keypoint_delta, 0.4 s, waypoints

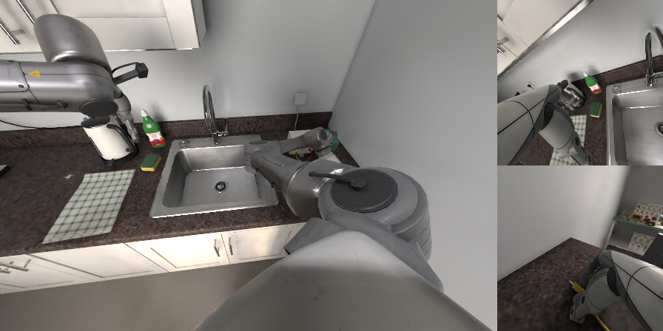R 436 625 531, 42 90 14, 31 0 -95, 9, tips 17 33 122, 18 68 123, 7 47 80, -11 44 71. L -340 275 415, 0 100 0, 64 0 -77, 104, tips 9 10 133, 25 -112 135, 6 -113 135, -11 -113 131. Base. Camera 628, 0 73 69, 100 0 0

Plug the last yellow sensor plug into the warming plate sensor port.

R500503500503500494498500508t501505500i501494500m500499500r500500500 L500500500
